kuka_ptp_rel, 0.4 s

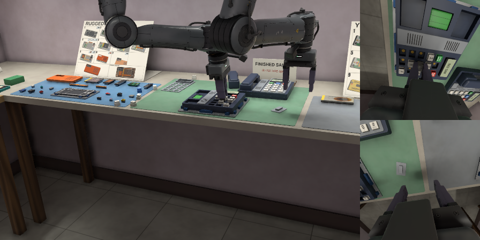R joints -22 -12 25 116 -33 -92 5, 272 -310 101, 0 0 -100, 0 -100 0, 71. L joints -10 -6 -51 89 55 -75 86, 269 -44 53, 9 -7 -99, 100 1 9, 13. Torso joints 575. Base. Camera -986 -480 494, 83 41 -38, 42 -91 -6

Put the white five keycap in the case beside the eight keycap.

L: PTP_REL {A1 5.54, A2 -0.69, A3 -3.40, A4 -5.49, A5 4.22, A6 -6.80, A7 0.27}
L: GRIP(9.0)
